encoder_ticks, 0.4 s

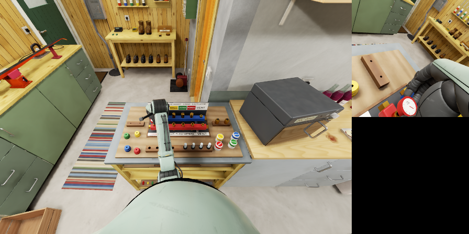R joints -17 23 108 9 -93 -11, 634 227 1023, 2 2 -100, 84 54 3, 33, tips 19 29 148, 31 82 149, 8 81 150, -13 52 68. Torso joints 703. Base. Head 7 49. Camera 108 10 1680, 65 8 -75, 12 -99 0
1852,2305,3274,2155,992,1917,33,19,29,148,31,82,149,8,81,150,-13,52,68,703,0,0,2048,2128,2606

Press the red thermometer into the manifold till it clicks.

1852,2290,3274,2153,1019,1912,18,20,37,147,31,80,149,7,75,148,-13,52,68,703,0,0,2048,2127,2606
